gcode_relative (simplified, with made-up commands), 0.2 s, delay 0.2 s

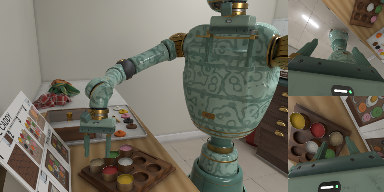R 619 -141 900, 18 15 -97, 67 -74 1, 58. L 358 152 1222, -1 -1 -100, 0 -100 1, 110. Base. Camera 988 446 1296, -68 -68 -27, -71 70 2

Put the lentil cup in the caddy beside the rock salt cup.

T1 G91 G1 X-31.0 Y-36.2 Z3.8 A-1.1 B1.9 C-6.4 S70.2
